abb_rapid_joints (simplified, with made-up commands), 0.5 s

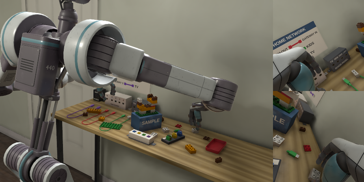R joints 80 49 -86 75 97 -35 -34, 802 -280 830, 6 0 -100, 65 76 3, 46, tips 21 24 153, 30 91 154, 6 91 154. L joints 24 53 -21 115 35 -40 26, 667 281 918, 33 -18 -93, -90 24 -36, 45, tips 22 -25 153, 30 -91 155, 6 -90 154. Torso joints 530. Base. Camera -745 -894 1547, 79 53 -31, 57 -82 5
T_ROB_R: MoveAbsJ [80.0,48.5,-86.0,75.3,96.5,-35.2,-33.9], v10, fine, tool0;
T_ROB_R: g_MoveTo 46.3;
T_ROB_R: Set_thumb [21.1,24.5,153.1];
T_ROB_R: Set_index [29.7,91.3,154.4];
T_ROB_R: Set_middle [6.0,91.2,154.3];
T_ROB_L: MoveAbsJ [23.5,52.9,-21.4,115.4,34.8,-40.3,26.3], v10, fine, tool0;
T_ROB_L: g_MoveTo 45.2;
T_ROB_L: Set_thumb [21.6,-25.0,153.3];
T_ROB_L: Set_index [29.7,-90.8,154.6];
T_ROB_L: Set_middle [6.0,-90.4,154.4];
Set_torso [530.1];
Set_base [0.0,0.0,0.0];

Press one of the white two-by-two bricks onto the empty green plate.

T_ROB_R: MoveAbsJ [79.6,45.8,-86.2,70.1,100.9,-37.6,-37.8], v50, fine, tool0;
T_ROB_R: g_MoveTo 38.5;
T_ROB_R: Set_thumb [21.6,28.6,153.1];
T_ROB_R: Set_index [29.7,88.7,154.4];
T_ROB_R: Set_middle [6.0,89.6,154.3];
T_ROB_L: MoveAbsJ [23.6,53.0,-21.3,115.5,34.9,-40.3,26.4], v10, fine, tool0;
T_ROB_L: Set_thumb [21.7,-24.7,153.3];
T_ROB_L: Set_index [29.7,-90.9,154.0];
T_ROB_L: Set_middle [6.0,-90.6,154.5];
Set_base [-0.2,0.1,0.0];
